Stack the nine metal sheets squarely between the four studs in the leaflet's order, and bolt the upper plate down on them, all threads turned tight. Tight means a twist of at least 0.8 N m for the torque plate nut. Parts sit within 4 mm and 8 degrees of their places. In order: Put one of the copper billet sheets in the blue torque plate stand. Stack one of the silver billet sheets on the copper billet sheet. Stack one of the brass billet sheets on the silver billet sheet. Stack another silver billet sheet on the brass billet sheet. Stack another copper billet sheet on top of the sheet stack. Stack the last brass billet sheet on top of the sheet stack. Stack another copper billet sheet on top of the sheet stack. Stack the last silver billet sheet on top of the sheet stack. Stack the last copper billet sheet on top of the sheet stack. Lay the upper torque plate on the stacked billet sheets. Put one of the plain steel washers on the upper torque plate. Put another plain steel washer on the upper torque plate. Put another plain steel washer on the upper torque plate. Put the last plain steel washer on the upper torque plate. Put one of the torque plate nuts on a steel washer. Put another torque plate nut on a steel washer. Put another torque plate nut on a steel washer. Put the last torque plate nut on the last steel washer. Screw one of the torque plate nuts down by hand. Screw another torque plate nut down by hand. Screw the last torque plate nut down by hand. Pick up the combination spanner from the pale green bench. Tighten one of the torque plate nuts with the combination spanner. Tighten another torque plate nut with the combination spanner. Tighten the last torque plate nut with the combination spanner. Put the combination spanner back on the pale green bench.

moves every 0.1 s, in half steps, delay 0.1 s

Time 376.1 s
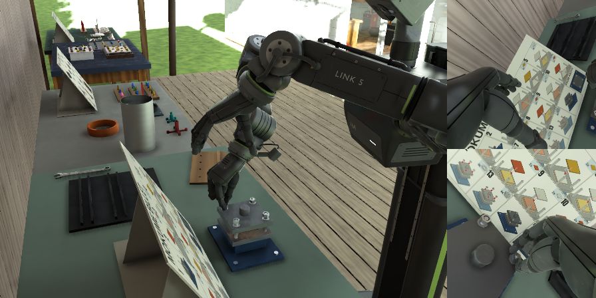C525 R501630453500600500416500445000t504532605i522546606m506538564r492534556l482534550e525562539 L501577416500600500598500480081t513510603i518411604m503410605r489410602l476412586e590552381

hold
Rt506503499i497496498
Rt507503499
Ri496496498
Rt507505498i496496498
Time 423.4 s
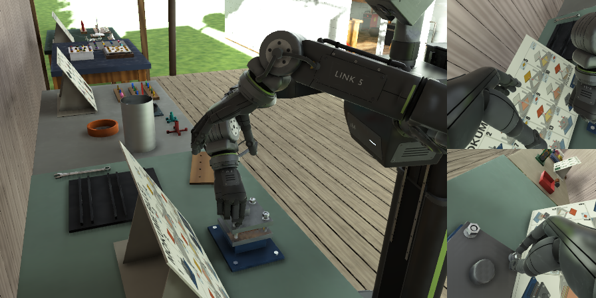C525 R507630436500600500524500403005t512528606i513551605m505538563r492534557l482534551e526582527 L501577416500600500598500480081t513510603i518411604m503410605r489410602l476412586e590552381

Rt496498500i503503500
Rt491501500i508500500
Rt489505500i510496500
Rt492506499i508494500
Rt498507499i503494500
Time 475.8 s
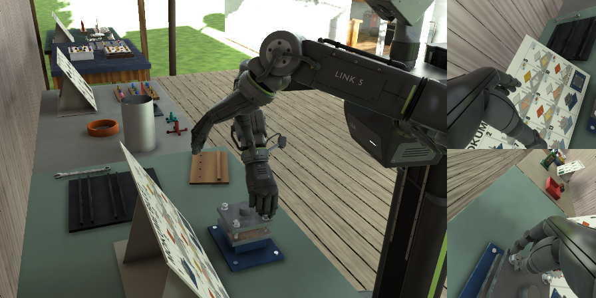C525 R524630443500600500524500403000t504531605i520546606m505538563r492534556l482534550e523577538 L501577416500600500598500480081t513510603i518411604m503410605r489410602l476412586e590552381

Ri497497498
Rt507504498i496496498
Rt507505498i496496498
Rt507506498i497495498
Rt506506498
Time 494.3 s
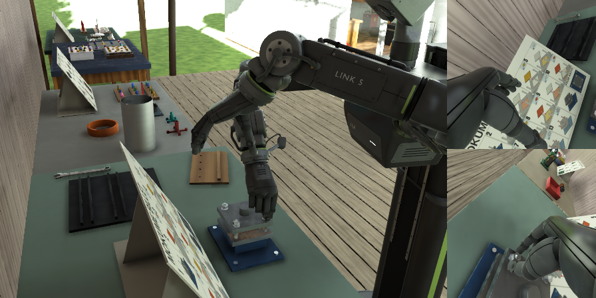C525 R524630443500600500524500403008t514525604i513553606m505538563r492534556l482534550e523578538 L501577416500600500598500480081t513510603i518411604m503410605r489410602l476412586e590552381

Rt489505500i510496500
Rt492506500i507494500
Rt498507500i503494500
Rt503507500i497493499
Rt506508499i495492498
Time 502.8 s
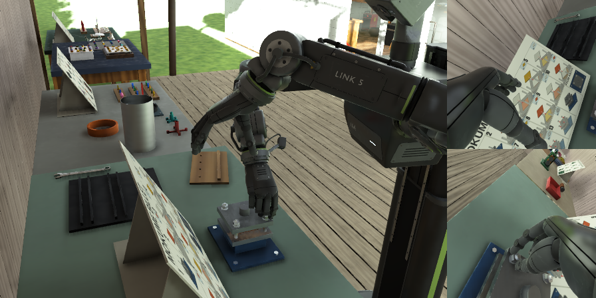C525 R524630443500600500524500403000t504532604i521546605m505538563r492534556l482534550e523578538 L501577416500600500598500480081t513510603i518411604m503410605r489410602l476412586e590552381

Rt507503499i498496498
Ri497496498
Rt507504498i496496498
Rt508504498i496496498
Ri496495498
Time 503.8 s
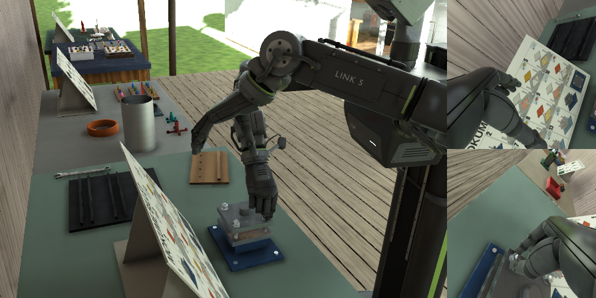C525 R524630443500600500524500403004t512528604i513550606m505538563r492534556l482534550e523578538 L501577416500600500598500480081t513510603i518411604m503410605r489410602l476412586e590552381

Rt496498500i504502500
Rt491501500i508499500
Rt489504500i510496500
Rt492506500i507494500
Rt498507500i502494499
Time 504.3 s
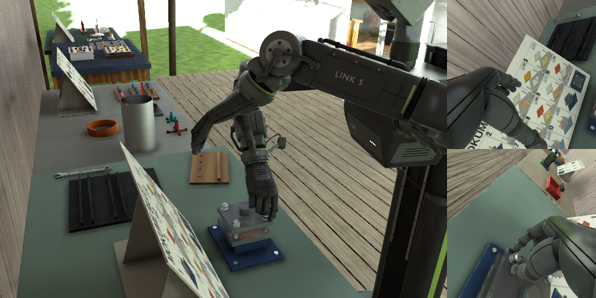C525 R524630443500600500524500403007t505525605i521552606m505538563r492534556l482534550e523578538 L501577416500600500598500480081t513510603i518411604m503410605r489410602l476412586e590552381

Rt503507500i497493499
Rt506507499i496493498
Rt507504500i497495499
Ri497496499
hold
Rt507504499i497496498
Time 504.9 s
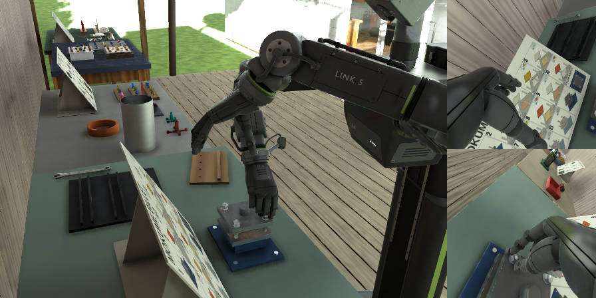C525 R524630443500600500524500403000t505531605i521546606m505538563r492534556l482534550e523578538 L501577416500600500598500480081t513510603i518411604m503410605r489410602l476412586e590552381

R501500502i496496498
Rt508505498i496497498
Ri496496498
Rt506506498i497495498
hold
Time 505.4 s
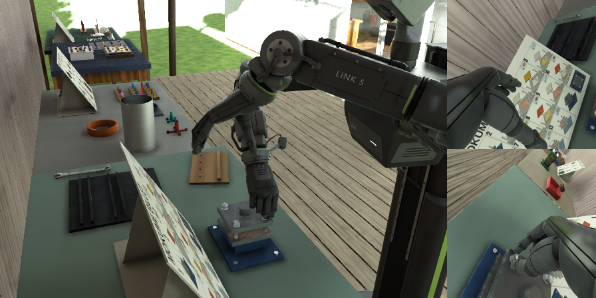C525 R524630443500600500524500403003t511528605i515549606m505538563r492534556l482534550e523578538 L501577416500600500598500480081t513510603i518411604m503410605r489410602l476412586e590552381

Rt502499500i498501500
Rt502496500i499504500
Rt502495500i499505500
Rt498497500i502503500
Rt493500500i507500500
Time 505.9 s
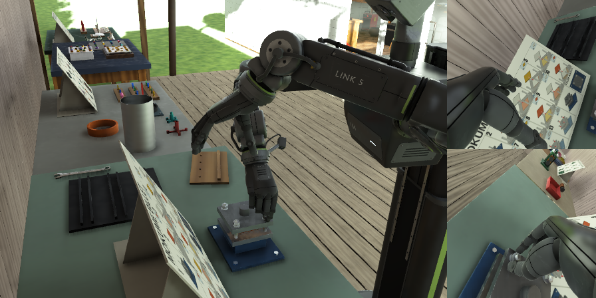C525 R524630443500600500524500403009t513524605i513554606m505538563r492534556l482534550e523578538 L501577416500600500598500480081t513510603i518411604m503410605r489410602l476412586e590552381

Rt489504500i510497500
Rt490505500i509495500
Rt495506499i504494499
Rt502507499i499493499
Rt506508499i496492498
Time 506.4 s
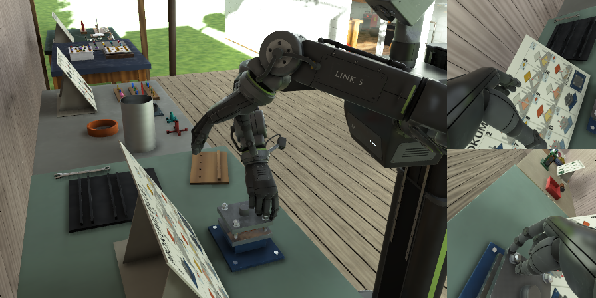C525 R524630443500600500524500403001t502529605i524548606m505538563r492534556l482534550e523578538 L501577416500600500598500480081t513510603i518411604m503410605r489410602l476412586e590552381

Rt507505500i496494499
Ri497496499
hold
Rt507503499i497497498
Rt508504498i496497498
Rt508504498i495497498
Rt507505498
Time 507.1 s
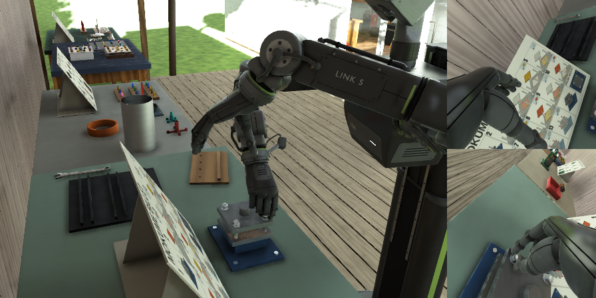C525 R524630443500600500524500403000t507529605i519547605m505538563r492534556l482534550e523578538 L501577416500600500598500480081t513510603i518411604m503410605r489410602l476412586e590552381

Rt506506498i497495498
hold
Rt503506498
Rt502503499i499497499
Rt502498500i499502500
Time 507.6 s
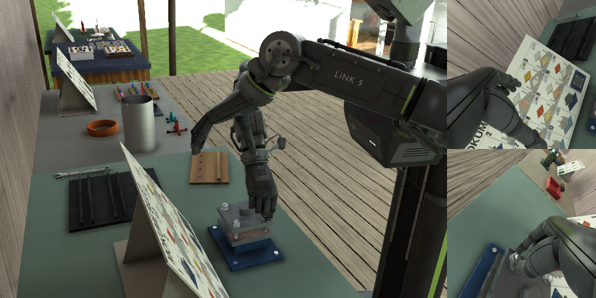C525 R524631443500600500524500403003t512528604i514550606m505538563r492534556l482534550e523578538 L501577416500600500598500480081t513510603i518411604m503410605r489410602l476412586e590552381

Rt502495500i499505500
hold
hold
hold
Rt499500500
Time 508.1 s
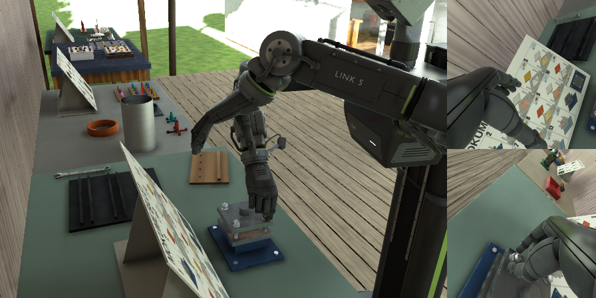C525 R524630443500600500524500403010t513523604i513555606m505538563r492534556l482534550e523578538 L501577416500600500598500480081t513510603i518411604m503410605r489410602l476412586e590552381

Rt499500500
Rm500499499
Rr500499499l500499500
hold
R503484505500502500500t500499500i500502500r500500499
R502464510
R502442532500510500500i500501500
R502428563499518498500e495444566
R501426594499526498500e498434596
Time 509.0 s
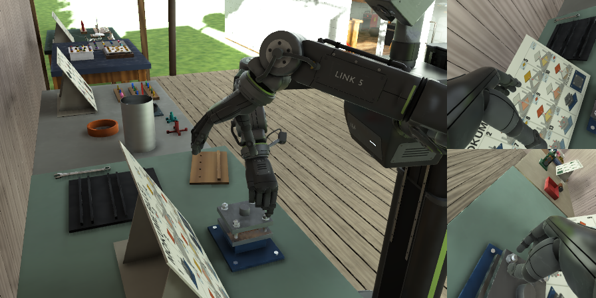C525 R524626444500600500522500402011t513523604i513556606m506537563r492534555l482533550e523575540 L501577416500600500598500480081t513510603i518411604m503410605r489410602l476412586e590552381

R500430615499530498500e505434617
R499436623500534500500
R500438625500536500500
R501440627502536499500
R501440627501536497500
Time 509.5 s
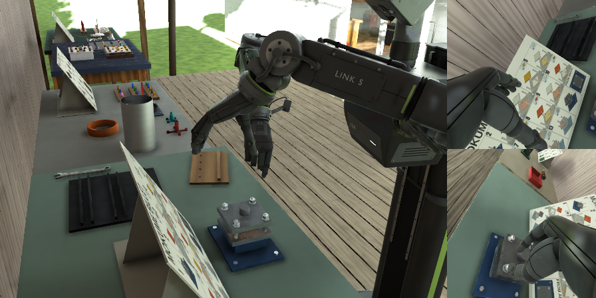C525 R523612465499600499501499400011t513522604i513556606m506537563r492534555l482533550e524562563 L501577417500600500598500480081t513510603i518411604m503410605r489410602l476412586e590552381

R501440627501536497500e551462622
R502440629501536497500
R502440629502536499500
R501442627502536499500
R501440627502536499500
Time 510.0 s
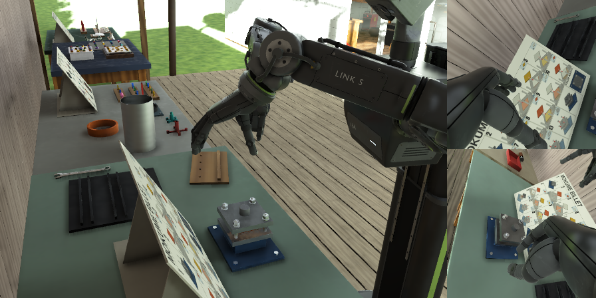C525 R523600491500600499475499403012t513522604i513556606m506537563r492534555l482533550e535555589 L501577416500600500598500480081t513510603i518411604m503410605r489410602l476412586e590552381

R501440627502536499500
R499440628502536499500e586508591
R501442627502536499500e589512584
R500442625501534497500
R500442621501534497500
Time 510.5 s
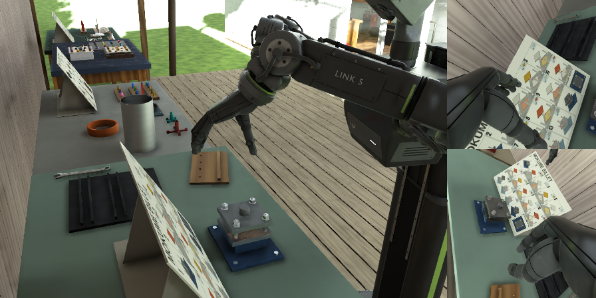C525 R523588517500600499451499413012t513522604i513556606m506537563r492534555l482533550e552556610 L501577417500600500598500480081t513510603i518411604m503410605r489410602l476412586e590552381

R500448606502530499500
R501458588502524499500
R501472559502516499500
R502484532
hold
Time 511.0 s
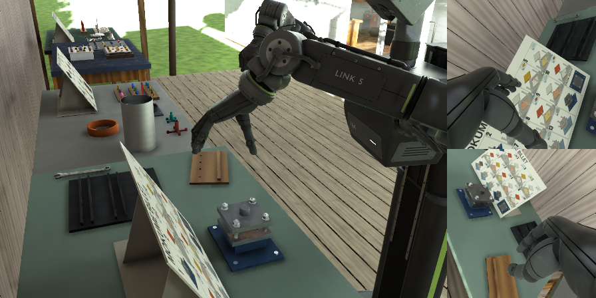C525 R522578538500600499435499424012t513522604i513556606m506537563r492534555l482533550e566561620 L501577417500600500598500480081t513510603i518411604m503410605r489410602l476412586e590552381

R502498504502502499500
hold
hold
B500500499
B502500494
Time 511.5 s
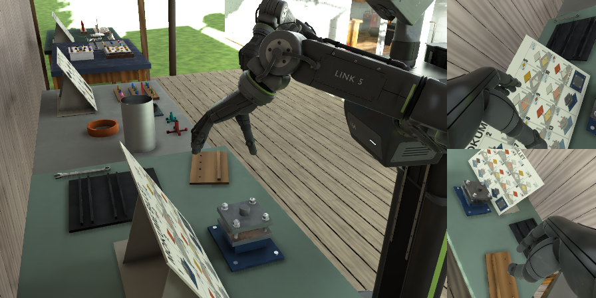C525 R522577539500600499433500425012t513522604i513556606m506537563r492534555l482533550e566561621 L501577417500600500598500480081t513510603i518411604m503410605r489410602l476412586e590552381

B506501485
B510501474
B513501464
R500500500 B517501454
B520501445
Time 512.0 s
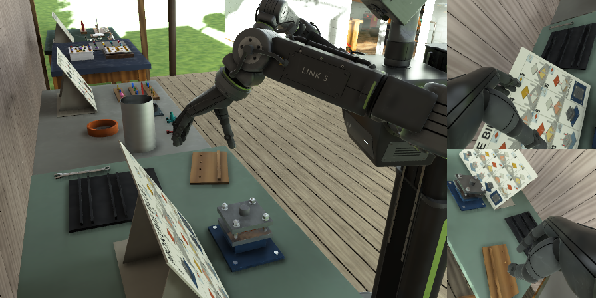C525 R521578547501600500427500431012t513522604i513556606m506537563r492534555l482533550e571561623 L490577426500600500596500472081t513510603i518411604m503410605r489410602l476412586e578552383

R503498501 B523501437
B525501431
B527501425
B528501421
B530501418
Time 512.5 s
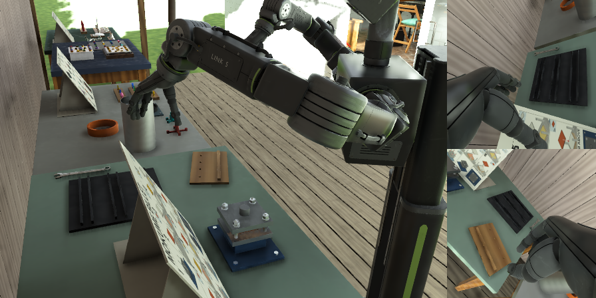C525 R522577569500600499413500451012t513522604i513556606m506537563r492534555l482533550e588561631 L462577460500600500586500449081t513510603i518411604m503410605r489410602l476412586e539552395

B530501417
B530501417
B529501419
B529501422
B527501426
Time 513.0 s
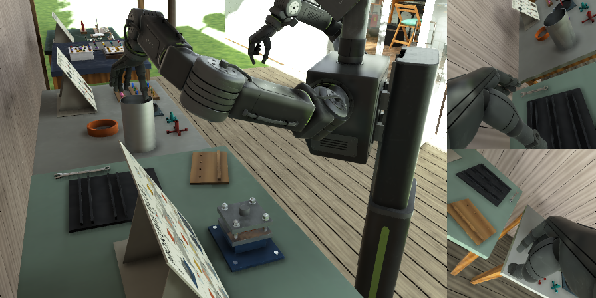C525 R531577594500600499402500479012t513522604i513556606m506537563r492534555l482533550e612561634 L441577508500600500567500426081t513510603i518411604m503410605r489410602l476412586e496552424

B525501431
B522501439
B519501447
B516501456
B513501465
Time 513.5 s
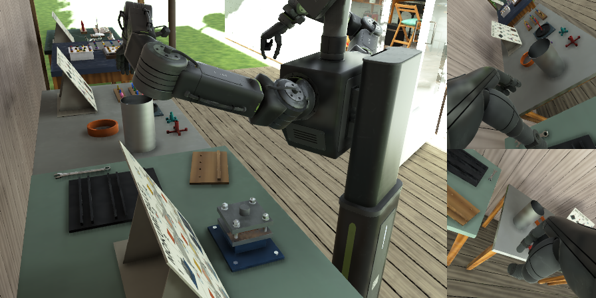C525 R542577611500600499400500502012t513522604i513556606m506537563r492534555l482533550e631561632 L435577547500600500549500413081t513510603i518411604m503410605r489410602l476412586e468552454

B509501475
B505500486
hold
hold
hold
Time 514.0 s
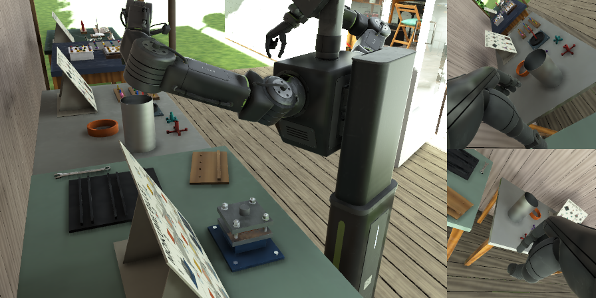C525 R546577616500600499400500508012t513522604i513556606m506537563r492534555l482533550e637561630 L435577559500600500544500410081t513510603i518411604m503410605r489410602l476412586e461552466

hold
hold
hold
hold
hold
hold
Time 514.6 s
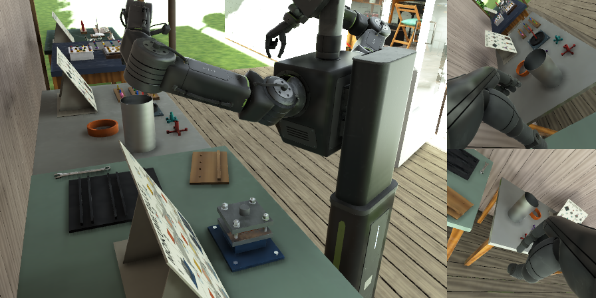C525 R545577616500600499400500508012t513522604i513556606m506537563r492534555l482533550e637561630 L435577558500600500544500410081t513510603i518411604m503410605r489410602l476412586e461552466

Li499500500m500510501r500506501l500501500
Li497500500m500537490r500528499l501515506
Li496500500m501549470r501552479l504541500
Li496500500m502537462r502547457l506552479
Lm501516471r500526460l504536462
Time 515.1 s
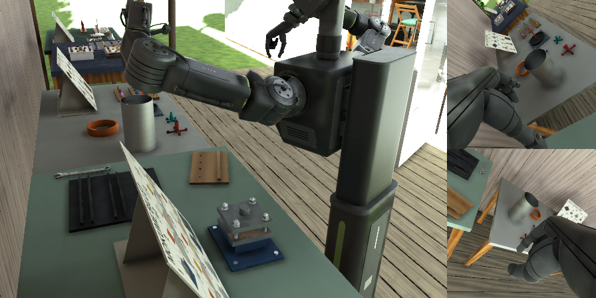C525 R545577616500600499400500508012t513522604i513556606m506537563r492534555l482533550e637561630 L435577558500600500544500410069t513510603i515411604m504447595r491441599l478431592e461552466

Lm501504487r500504476l501514466
Lm500502494r501500494l500500482
Lm500501496r501500498l500500494
L496508495t500495501i500505501m500500497r501500497l501500498
L484524490500502500500t500491500i500510496
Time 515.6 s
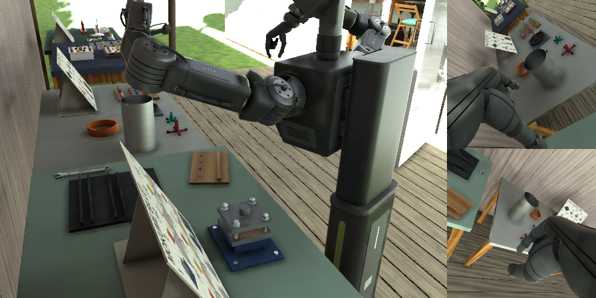C525 R546577616500600499400500508012t513522604i513556606m506537563r492534555l482533550e637561630 L435577558500600500544500410060t513511603i513412604m505464564r491466559l482467551e461552466

L466548483497504499500t500489496i500512491
L448572473497504499500t500487489i500509488
L435592468497506499500t500488487i500509489
L428602463497506499500t500489490i501510494
L425606462497506499500t500489495i501511497e492538493
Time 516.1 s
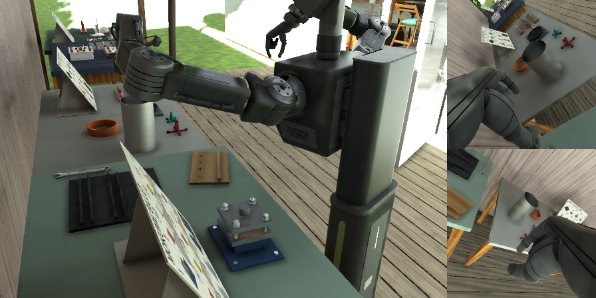C525 R546577616500600499400500508012t513522604i513556606m506537563r492534555l482533550e637561630 L428588555501600499541499409034t513493595i513429594m505463562r492466556l482467550e459557464

L425606462496506500500t501492499i501507500
L425606462496506500500t501496500i501505500
L425608462496506500500i500504500
L425608462497506499500i500503500
L423608463497506499500t500498500
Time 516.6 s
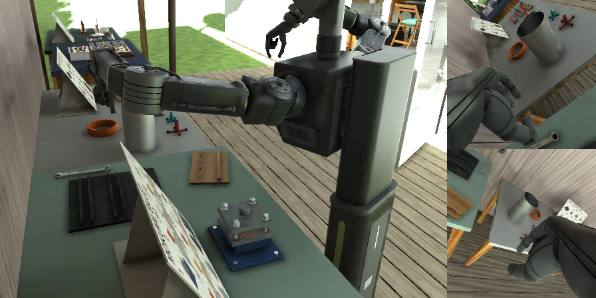C525 R546577615500600499400500508012t513522604i513556606m506537563r492534555l482533550e637561630 L412610547502600496537495407017t514482591i514441591m505463562r492466556l482467550e457565464

L423606463496506502500t500496500
L425606462496508502500t500498499i501503499
L426604463496508502500t500493498i501508497m500500498r500500498l500500498e484548556
L430604466496506500500t500499500i500501500m500500501r499500500l500499500e486550570
L440596470498504501500i499497501m500500501l500500501
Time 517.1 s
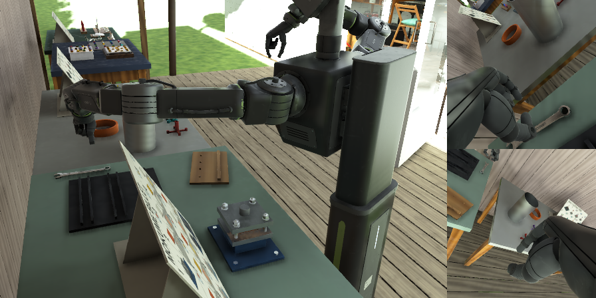C525 R545577615500600499400500508012t513522604i513556606m506537563r492534555l482533550e637561630 L396632539503600493532493405011t514478590i515446590m505463562r492466555l482467550e454575471

L458582480498504501500r500500501l500500501
L477560488
L491534495
hold
hold
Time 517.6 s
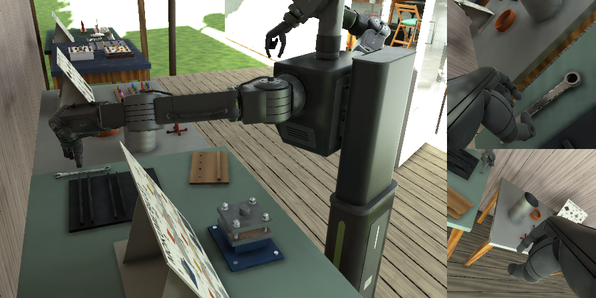C525 R545577615500600499400500508012t513522604i513556606m506537563r492534555l482533550e637561630 L387648535503600492529491405013t514478590i514443591m505463563r492466556l482467550e453584482

hold
hold
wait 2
L500496500
hold
hold
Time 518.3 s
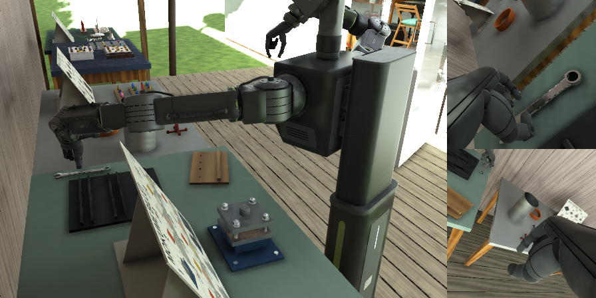C525 R545577615500600499400500508012t513522604i513556606m506537563r492534555l482533550e637561630 L386649535503600492529491405013t514478590i514443591m505463563r492466556l482467550e453585482

hold
L506514499
L509528500
L509538500
L506538499
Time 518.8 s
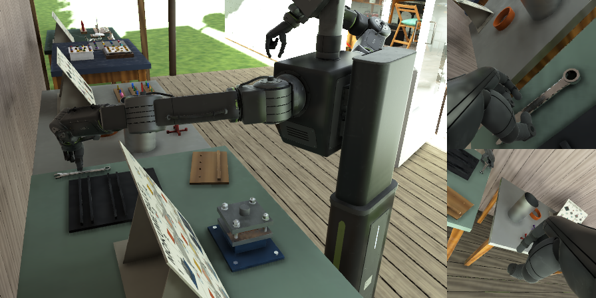C525 R545577615500600499400500508012t513522604i513556606m506537563r492534555l482533550e637561630 L387651536503600492529491405013t514478590i514443591m505463563r492466556l482467550e453586483

L504524500
L504512500
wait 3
L502500499
hold
hold
Li500500501
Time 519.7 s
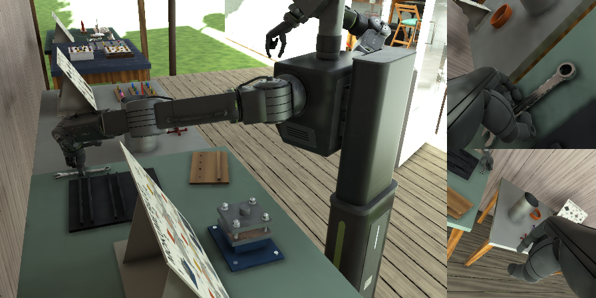C525 R546577615500600499400500508012t513522604i513556606m506537563r492534555l482533550e637561630 L387656536503600492529491405012t514478590i514443591m505463563r492466556l482467550e453588484

Lt500497500i500502501
Lt501495500i501504501
Li501505500
Li500505500
Lt500498500i500505500
Li500505500
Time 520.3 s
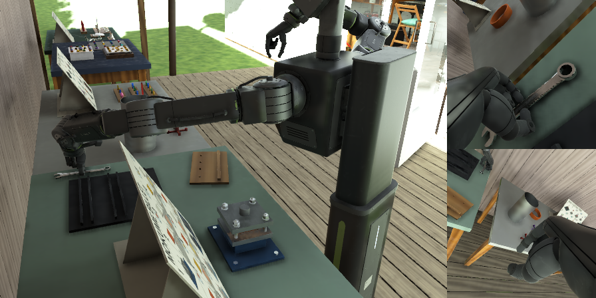C525 R546577616500600499400500508012t513522604i513556606m506537563r492534555l482533550e637561630 L387656536503600492529491405005t515474591i515449591m505463563r492466556l482467550e453588484

Lt499498500i500503500
Lt500501499i500501499
Lt500498498i500503498m500500498r500500498l500500498
Li501503498m500500497l501500498
Lt501496499i501504499r500500497l501500498
Lm500500497l501500498
Lr500500498l500500498
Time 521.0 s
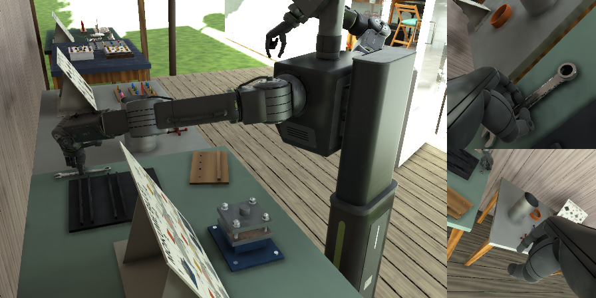C525 R545577615500600499400500508012t513522604i513556606m506537563r492534555l482533550e637561630 L387656536503600492529491405003t515473590i516451591m505463560r492466553l483467548e453588484

Lm500500497r500500498l500500498
Lr500500498
hold
Li500504498m500499498r500499498l500499499
L504486498
L506464499
L520440504501494502500t501495498i501505498r499499499l500499499
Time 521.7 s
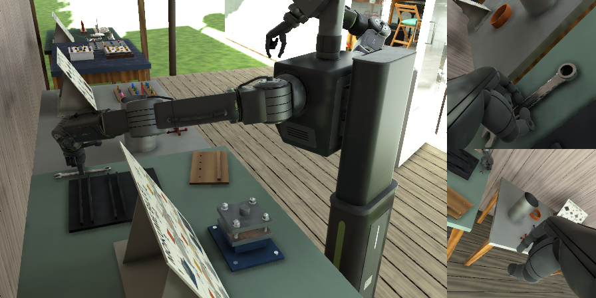C525 R545577615500600499400500508012t513522604i513556606m506537563r492534555l482533550e637561630 L387655536503600491529491405003t515473590i515451591m505463555r492466550l482466545e453588484

L548420513501486502500
L581418522500478500500t501494497m500500498r500499498l500499498
L606424530502470499500
L621436535502466499500e517442433
L625442537502464499500e518448448
